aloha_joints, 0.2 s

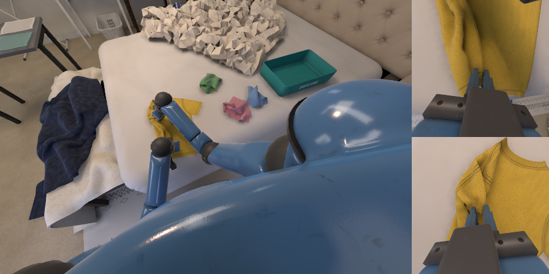R joints -18 27 86 4 -87 -9, 647 -11 30, 39 21 -90, 47 -88 0, 17. L joints -36 1 121 -6 -99 14, 433 -10 19, 37 -14 -92, -34 -94 0, 12. Torso joints 468. Base. Camera 88 -29 691, 42 -22 -88, -45 -89 0
[-0.625, 0.020, 2.112, -0.107, -1.733, 0.237, 0.12, -0.317, 0.473, 1.494, 0.078, -1.517, -0.162, 0.18, 0.468, 0.000, 0.000, 0.000]

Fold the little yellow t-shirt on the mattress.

[-0.618, 0.019, 2.113, -0.105, -1.733, 0.232, 0.09, -0.317, 0.473, 1.493, 0.078, -1.517, -0.162, 0.09, 0.468, 0.000, 0.000, 0.000]
